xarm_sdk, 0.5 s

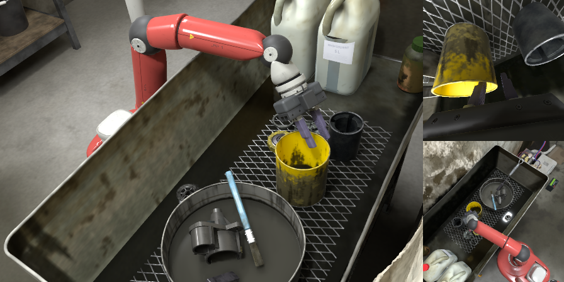R 617 -7 138, 61 -24 -75, 37 93 0, 33. Camera 861 -663 852, -46 53 -71, 82 55 -12
arm.set_servo_cartesian([616.5, -7.3, 137.5, 179.9, 41.3, 158.2])
arm.set_gripper_position(251)

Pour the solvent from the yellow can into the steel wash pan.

arm.set_servo_cartesian([630.0, -13.0, 119.0, 179.4, 41.6, 158.0])
arm.set_gripper_position(221)
